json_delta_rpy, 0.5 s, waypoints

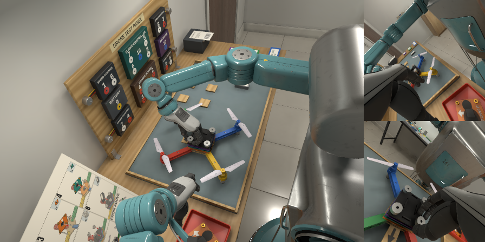R 515 -51 100, -1 1 -100, -100 9 1, 21, tips 16 28 125, 24 64 126, 6 65 125. L 395 195 182, 0 0 -100, -8 100 0, 96, tips 15 12 123, 21 -104 125, 4 -106 125. Base. Camera 234 378 778, 38 -54 -75, -88 -47 -11

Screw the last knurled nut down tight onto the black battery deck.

{"right": {"position": {"x": 0.9, "y": 0.1, "z": 0.5}, "rotation": {"roll": -1.1, "pitch": -0.6, "yaw": 25.9}, "grip": 0.00, "thumb": {"thumb_x": 0.5, "thumb_y": 10.9, "thumb_z": -3.3}, "index": {"index_x": -1.1, "index_y": -6.8, "index_z": -1.1}, "middle": {"middle_x": 0.0, "middle_y": -3.9, "middle_z": -1.5}}, "left": {"position": {"x": -0.1, "y": -0.3, "z": 0.6}, "rotation": {"roll": -0.1, "pitch": -0.1, "yaw": 0.0}, "thumb": {"thumb_x": 0.1, "thumb_y": -0.3, "thumb_z": 0.1}, "index": {"index_x": 0.0, "index_y": -1.2, "index_z": -0.3}, "middle": {"middle_x": 0.1, "middle_y": 0.5, "middle_z": 0.0}}}
